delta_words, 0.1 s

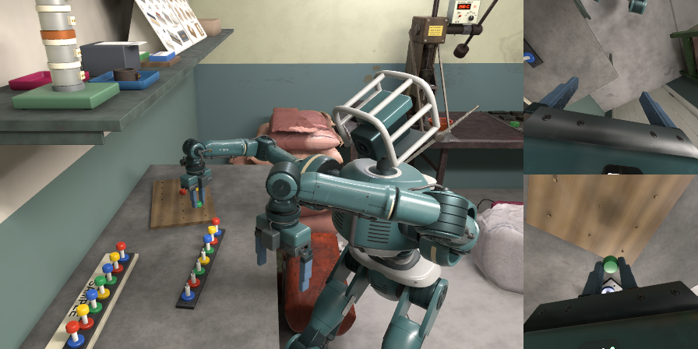R -234 671 1298, 1 100 2, 61 -2 79, 27. L 40 520 691, 0 100 0, 70 0 -72, 110. Base. Camera 752, 0 40 92, 100 0 0

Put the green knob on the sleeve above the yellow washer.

R right 10 up 5 near 55 tipaway 0 close 5 B500500500
